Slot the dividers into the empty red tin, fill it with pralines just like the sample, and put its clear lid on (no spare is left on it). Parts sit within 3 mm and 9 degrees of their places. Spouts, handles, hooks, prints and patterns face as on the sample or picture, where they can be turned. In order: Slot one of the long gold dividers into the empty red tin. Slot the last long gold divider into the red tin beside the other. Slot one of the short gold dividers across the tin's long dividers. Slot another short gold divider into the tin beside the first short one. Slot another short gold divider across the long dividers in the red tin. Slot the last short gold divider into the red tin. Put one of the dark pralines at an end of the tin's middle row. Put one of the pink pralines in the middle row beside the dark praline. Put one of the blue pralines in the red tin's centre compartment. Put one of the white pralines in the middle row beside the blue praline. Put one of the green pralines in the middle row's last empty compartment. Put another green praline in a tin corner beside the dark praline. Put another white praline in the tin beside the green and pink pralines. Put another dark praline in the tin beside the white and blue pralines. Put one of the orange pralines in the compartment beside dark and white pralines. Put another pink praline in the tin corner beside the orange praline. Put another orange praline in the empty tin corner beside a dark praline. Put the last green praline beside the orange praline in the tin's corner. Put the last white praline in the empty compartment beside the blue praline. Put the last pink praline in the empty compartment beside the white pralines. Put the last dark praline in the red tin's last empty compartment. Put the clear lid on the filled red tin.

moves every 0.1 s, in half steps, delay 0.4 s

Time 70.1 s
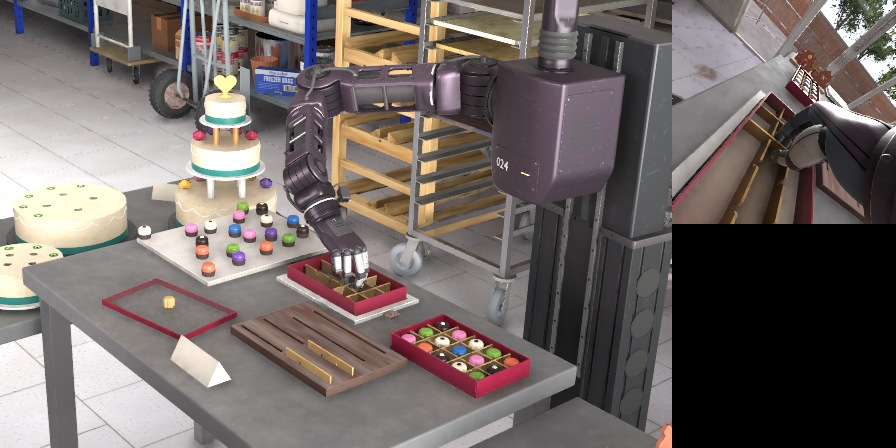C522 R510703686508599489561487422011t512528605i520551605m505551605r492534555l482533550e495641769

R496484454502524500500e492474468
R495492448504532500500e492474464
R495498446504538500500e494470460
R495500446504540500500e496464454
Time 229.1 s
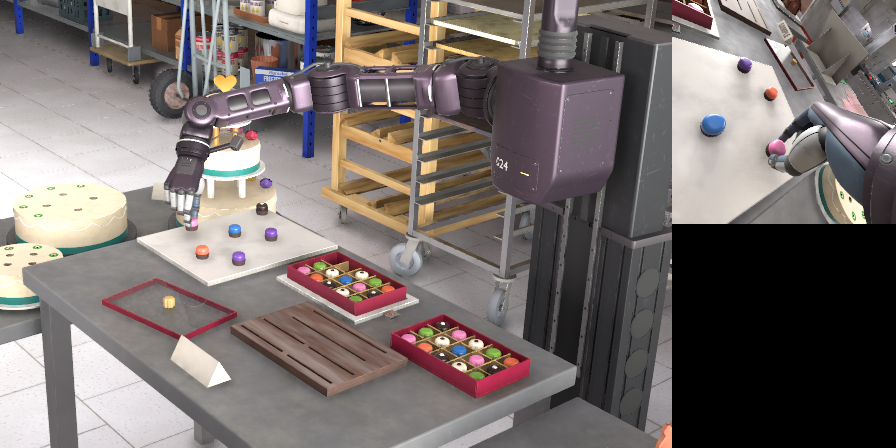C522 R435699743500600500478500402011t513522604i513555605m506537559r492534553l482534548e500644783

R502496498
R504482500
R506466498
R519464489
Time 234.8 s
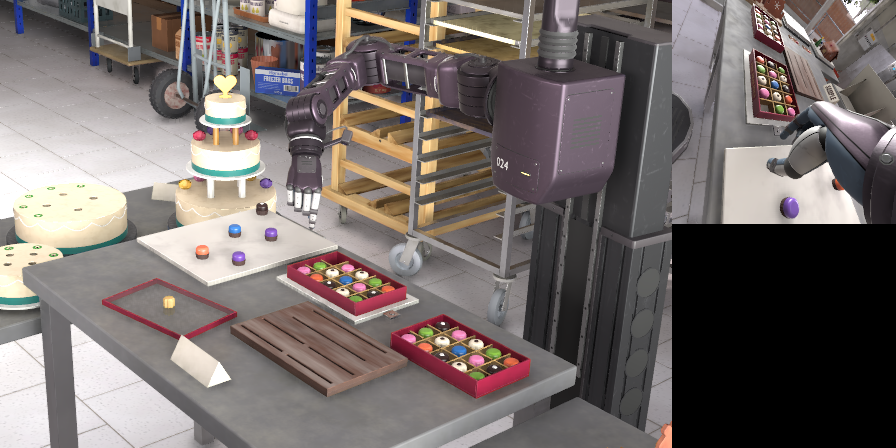C522 R489693735500600500499500400019t512517604i513561606m506537562r492534555l482534549e523636813

R452498581502512500500
R458500570502510500500
R463504560502510500500
R471506552500508500500
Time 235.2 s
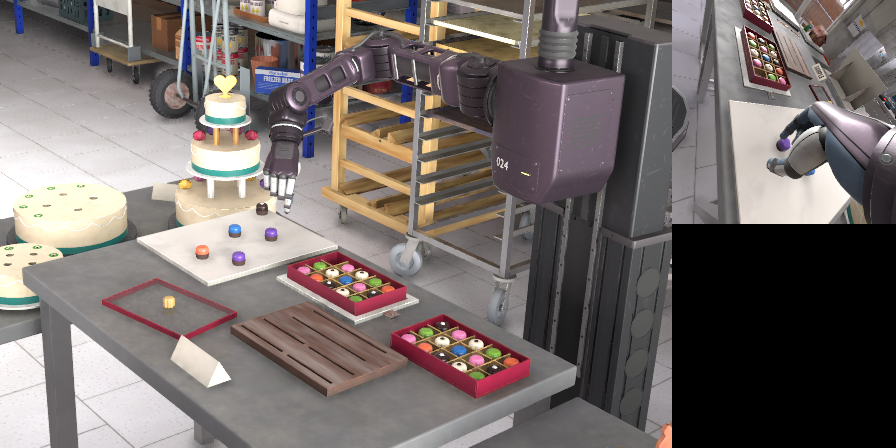C522 R478693754500600500489500401019t512517604i513561606m506537562r492534555l482534549e529635817

R478512537
R485516525502502502500
R493512510
hold
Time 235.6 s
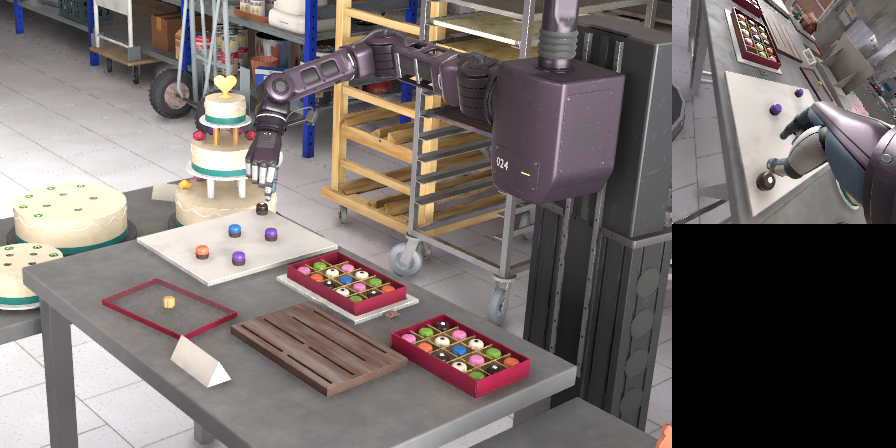C522 R470693768501600500482500402019t512517604i513561606m506537562r492534555l482534549e530634818

R502500498500500500500
hold
hold
R502510500
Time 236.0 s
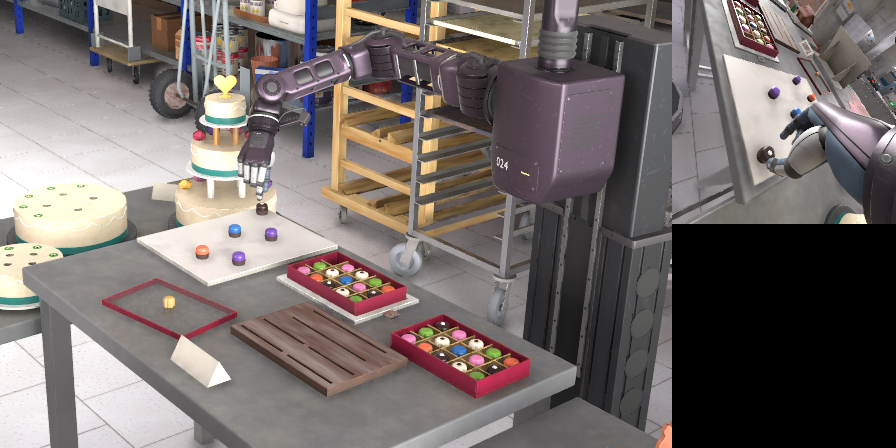C522 R467695773500600501481500402019t512517604i513561606m506537562r492534555l482534549e529635817

R502520500
R500524500
R500524498
R502520498
R502516498
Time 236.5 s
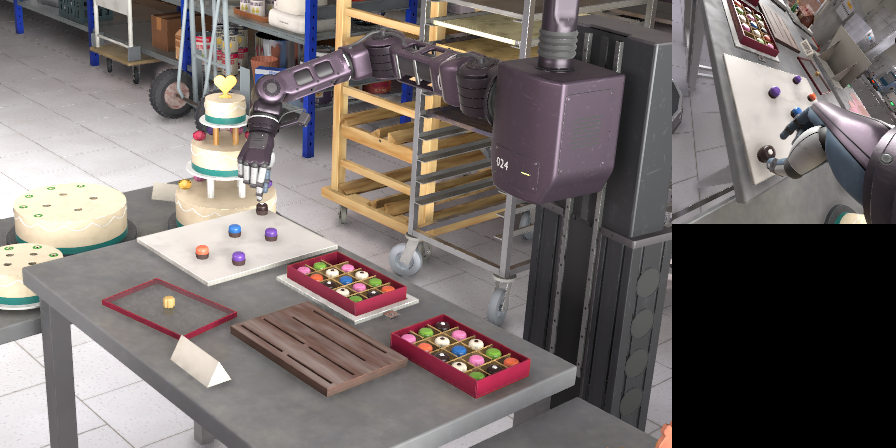C522 R467697773500600500481500402019t512517604i513561606m506537562r492534555l482534549e529635817

hold
hold
hold
Rt500511500i500489500l501499501
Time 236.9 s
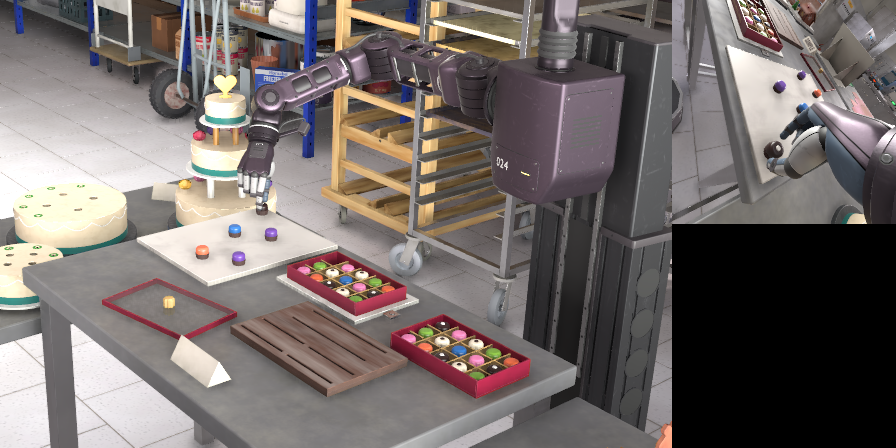C522 R467701773500600500481500402019t512517604i513561606m506537562r492534555l482534549e528636816

Rt500504500i500496500m500500499r500500499l501499500
Rt500504500i500495500m500500501r499500500l500499501
Rt500501500i500496499
Rt501503499i501494499m500500499r500500499l500500499
Rm500500498r500500498
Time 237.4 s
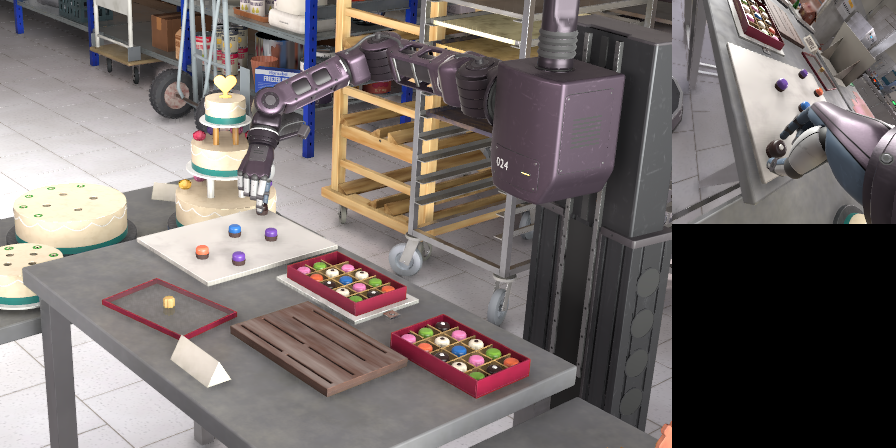C522 R467702773500600500481500402013t512521605i513557606m506537562r492534555l482533550e528636816

Rt501504499m500500497
R502494498l500501499
R502490498i500497499r500500499
R500488498l500500499
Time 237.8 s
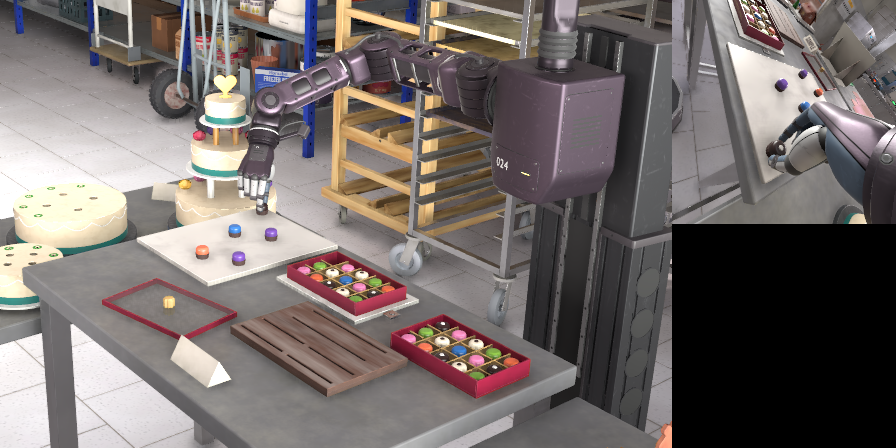C522 R467702773500600500481500402011t512522605i513555606m506537562r491534555l482533550e528636816

R500488500
R502486500
R502486498
R502492498
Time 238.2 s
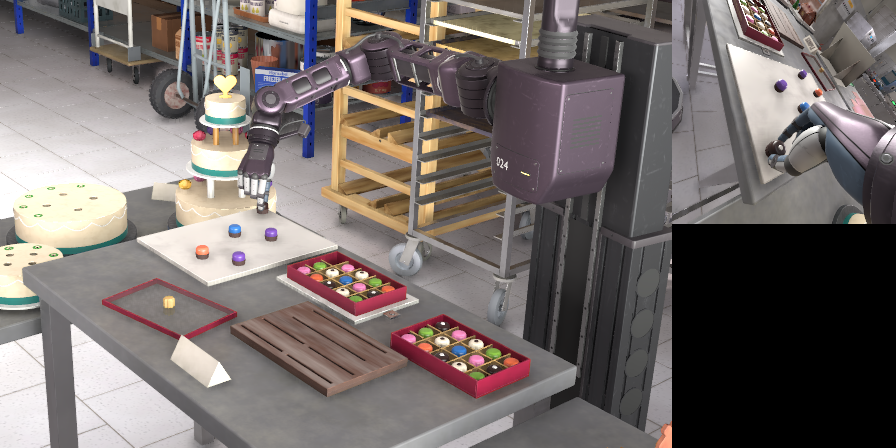C522 R467701773500600500481500402011t513522604i513554605m506537560r491534553l482533548e528636816

hold
hold
R502482498
R504466494
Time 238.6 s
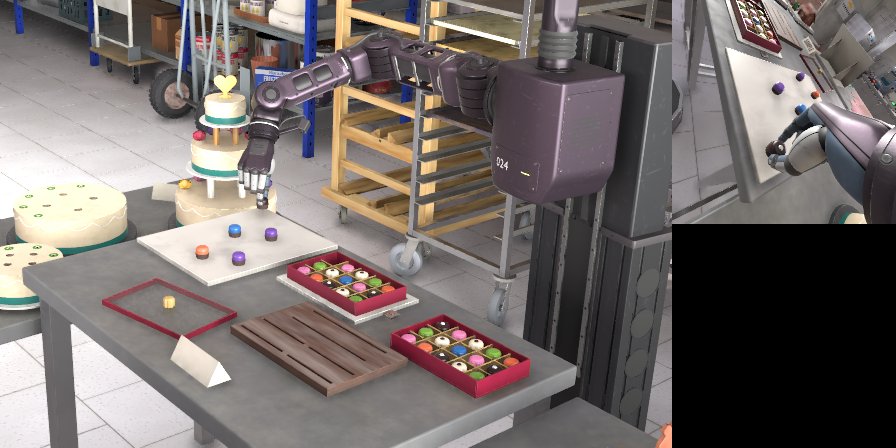C522 R467699773500600500481500402011t513522604i513554605m506537560r491534553l482533548e529635817

R511464481
R518474465500498500500
R533484440
R544492420500498500500
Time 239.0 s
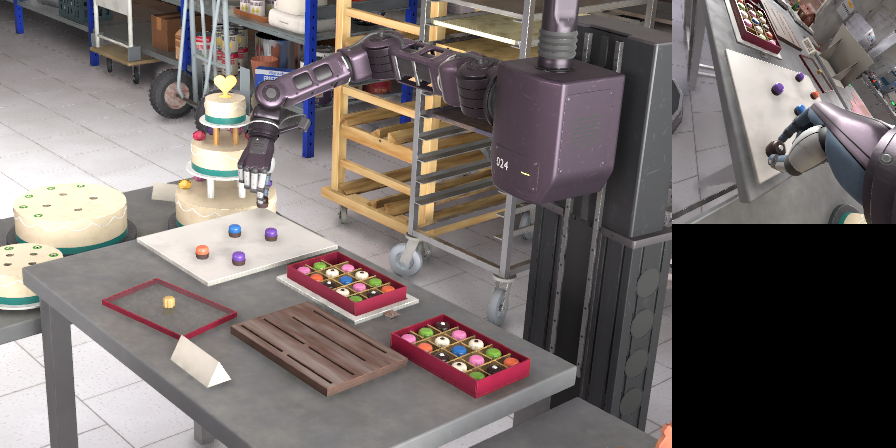C522 R467697773500600500481500402011t513522604i513554605m506537560r491534553l482533548e529635817

R553496405500496500500
R557498401
R557500399498496498500
R557500399498496498500
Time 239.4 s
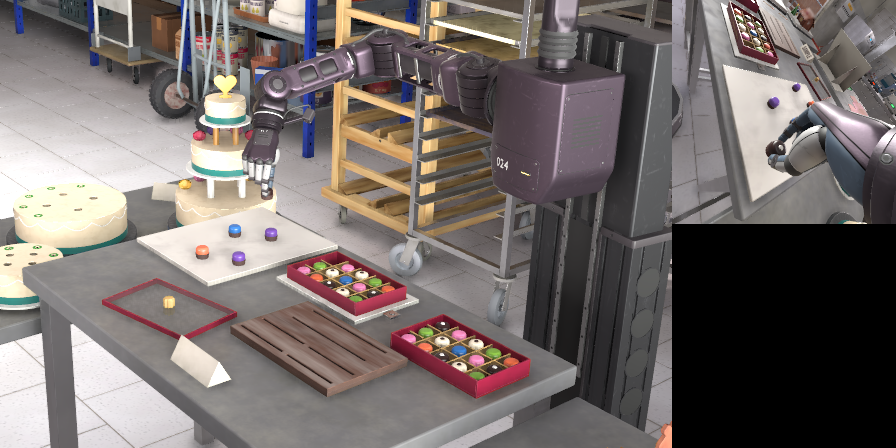C522 R472692765500600501481501402011t513522604i513554605m506537560r491534553l482533548e530634818

R557500397498496500500
R557498397500496500500
R555498401500496500500
R553500407
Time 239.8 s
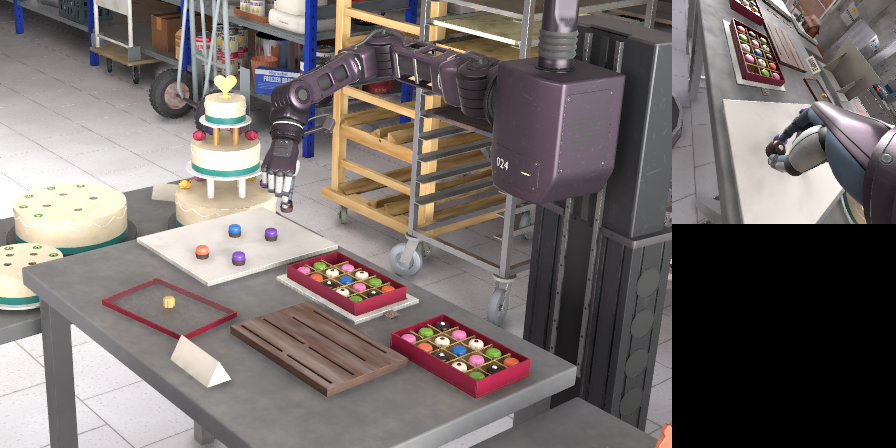C522 R482692745500600500484500401011t513522604i513554605m506537560r491534553l482533548e527635815

R548500417498498498500e456514456
R542502426498496498500e458512454
R535504438e464510458
R530510450
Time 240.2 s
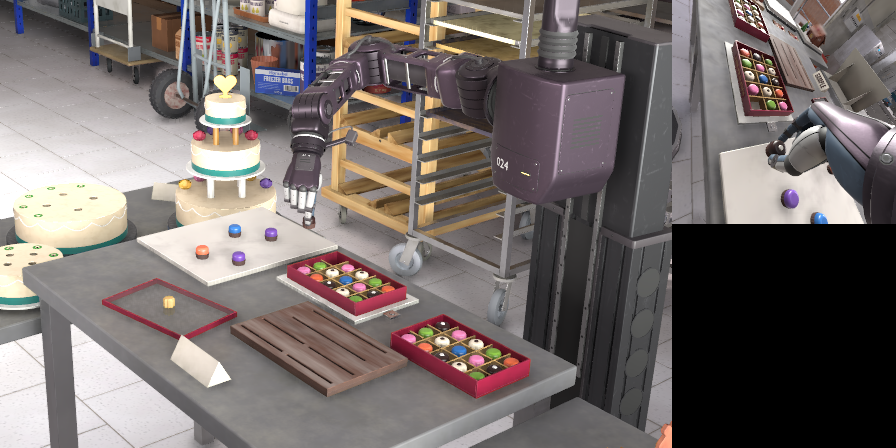C522 R493692725500600501487501401011t513522604i513554605m506537560r491534553l482533548e518639808

R520520467
R513530481
R506532492
R502528498
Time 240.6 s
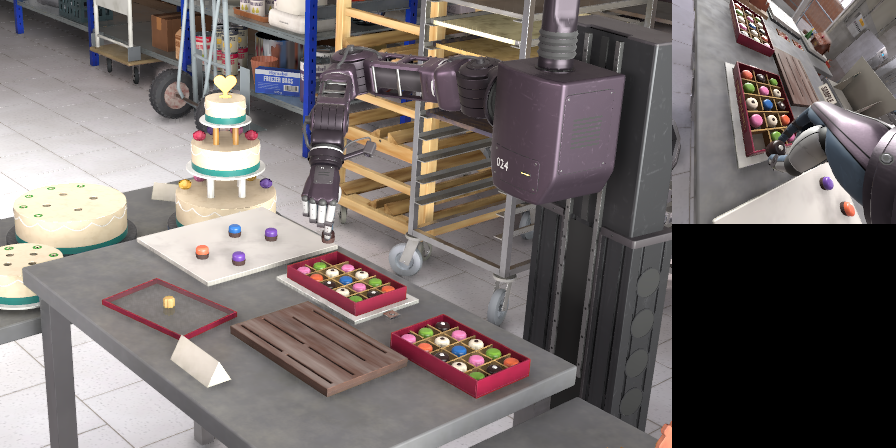C522 R501692711500600500489500401011t513522604i513554605m506537560r491534553l482533548e510641799

R500516500
R502506500
hold
Rt499504499m500500499
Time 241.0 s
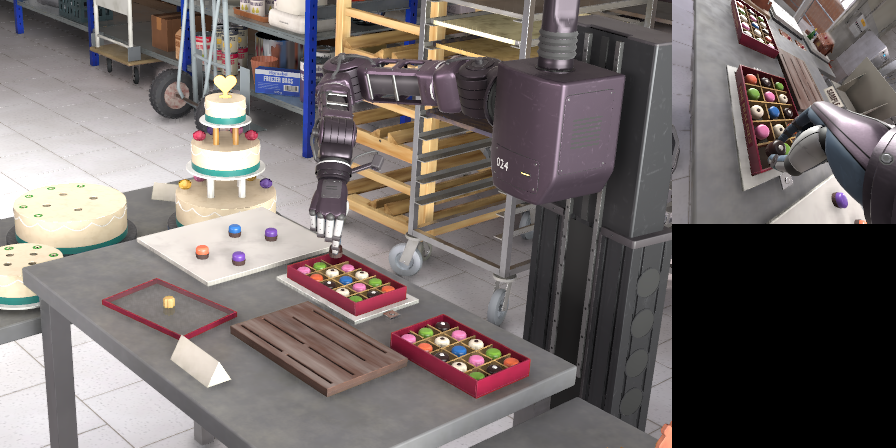C522 R503698708501600500489500401011t513522604i513554605m506537560r491534553l482533548e508644797

hold
hold
R502498498
Rt500502500i500498500
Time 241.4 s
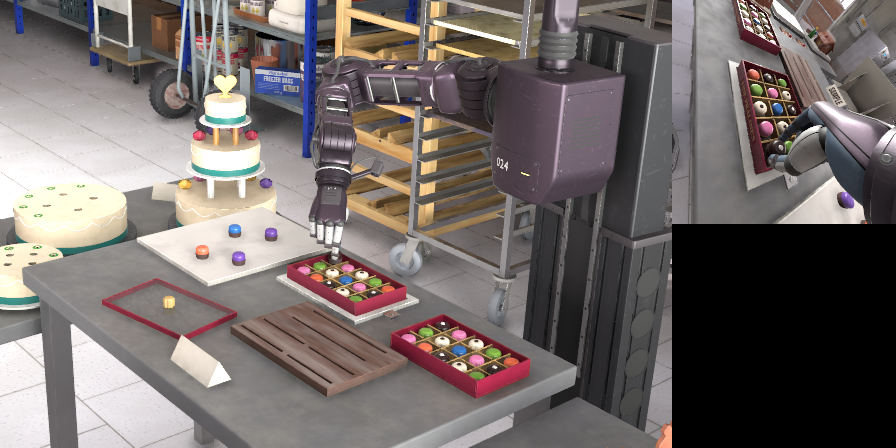C522 R503700708501600500489500401011t513522604i513554605m506537559r491534553l482533548e508644797

Rt501500500i500499500
Rt500498500i500502500
Rt500496500i500504500
Ri500503500
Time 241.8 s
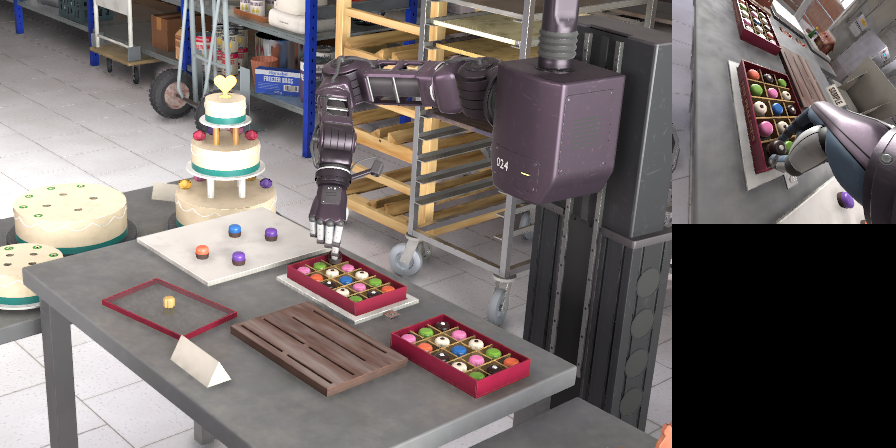C522 R503699708501600500489500401011t512522604i513555605m506537559r491534553l482533548e508644797

Rt500499500i500503500m500500501
Rm500500502r500500501l500500501
Rr500500502
Rt501500500m500500502
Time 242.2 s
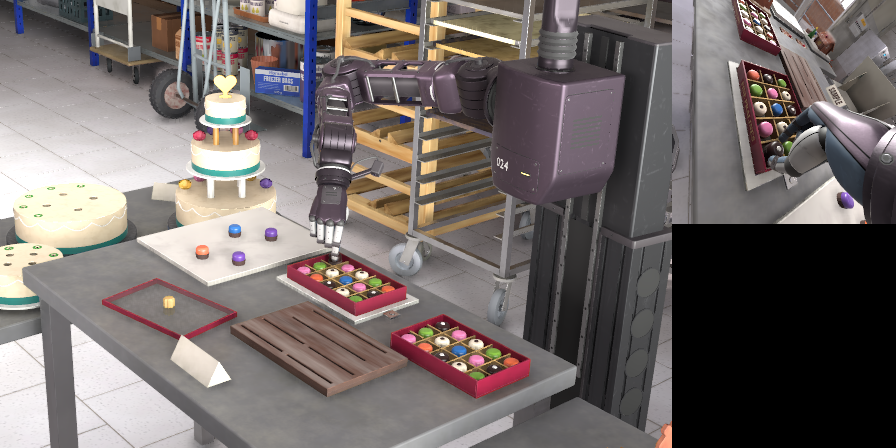C522 R503699708501600500489500401016t512519604i513558606m506537559r491534553l482533548e508644797

R500498498l501500501
R500490498m499500502r500500501l501500501
R502476498
R502466498l500500501
R502462498
R502470498
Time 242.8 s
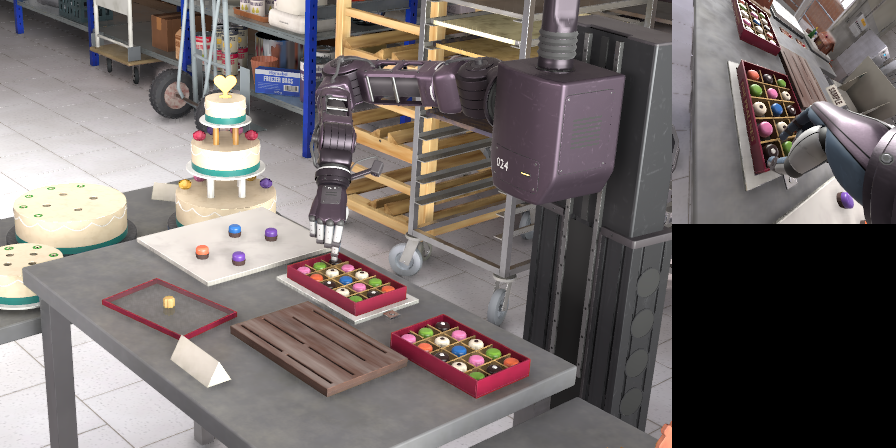C522 R503699708501600500489500401016t513519604i513560606m506537562r491534555l482533549e508644797

R502484500
hold
hold
hold
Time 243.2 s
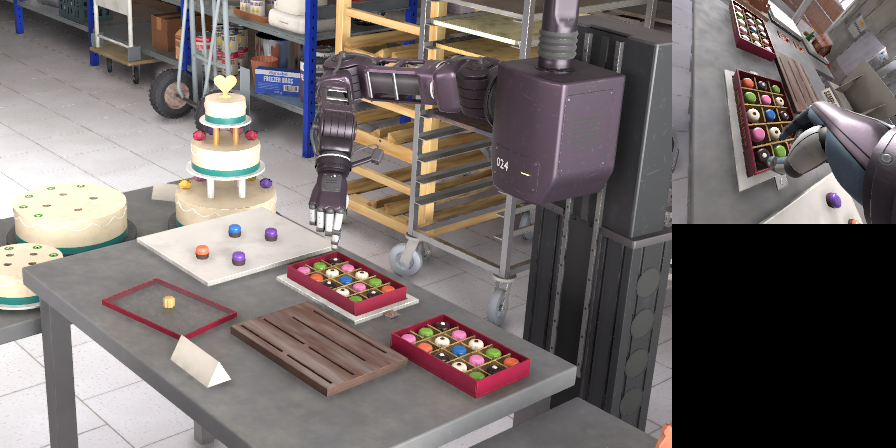C522 R503692708500600500489500401016t513519604i513560606m505537562r492534555l482533550e508642797

R511498487t500512500i501488500
R523496473t500503500i500496499m500500499r500500499
R540498450t500503500i500495499m501500500r500501500
R551498433502500502500t500504500i500495500r500501500
R560500425t500504500i500497500r500500501e458516420
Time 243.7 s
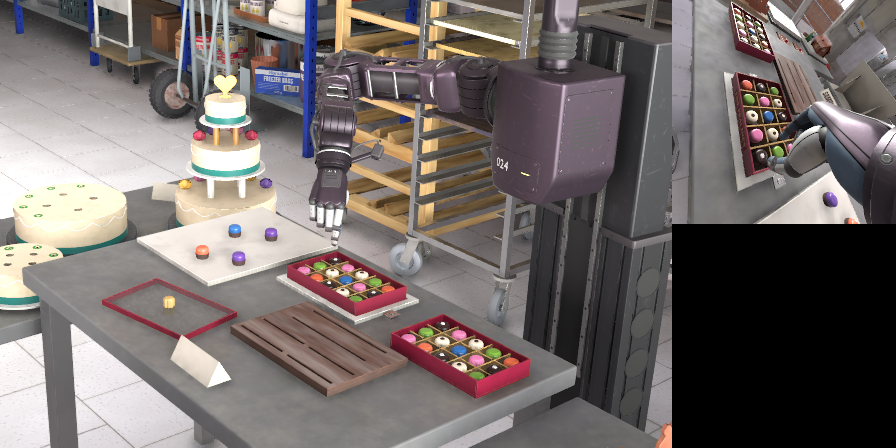C522 R503692708501600500488500401016t513519604i513559606m505537562r492534555l482533550e508642797

R560500427t500504500i500496500
R557500433i500497499m499500500
R549500441t500502499i500496499m499500499r500500499l500500499
R542502450t500503500i500499500m499500500r500500499l501500500
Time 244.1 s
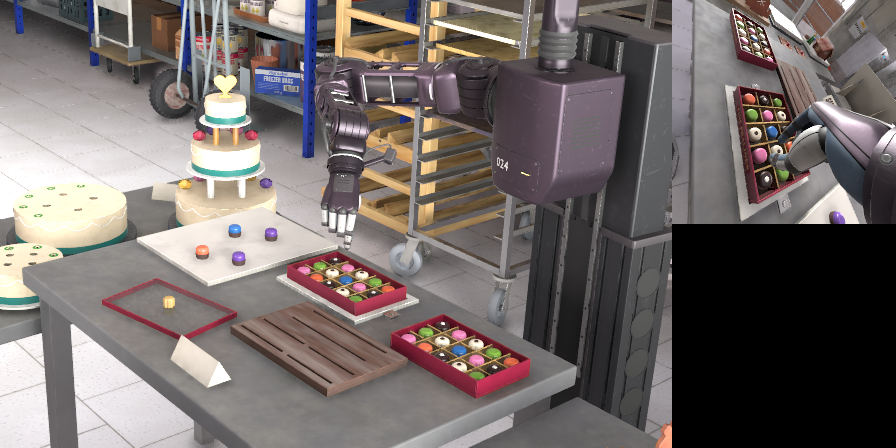C522 R511691698500600500489500401006t513526605i513552606m506537562r492534555l482533550e501645784

R532504458t500503499i500499499m500500499l500500499
R523514473m500500499r500500499
R515524483t500501500i500499500m501500500r500500501l500500501
R508534494t500501500m500500499r500500499l501500500
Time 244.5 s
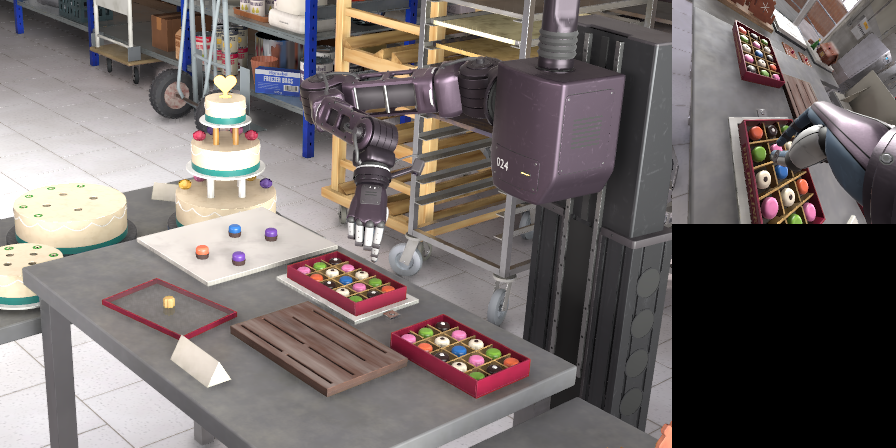C522 R521691685500600501489501401000t513529604i514547605m505537562r492534555l482533550e496649768

R504538498m500500499l501500499
R502534500i500499500m500500498r500500498
R502522500m500500501r500500501l500500501
R504512500t500499501i500502501
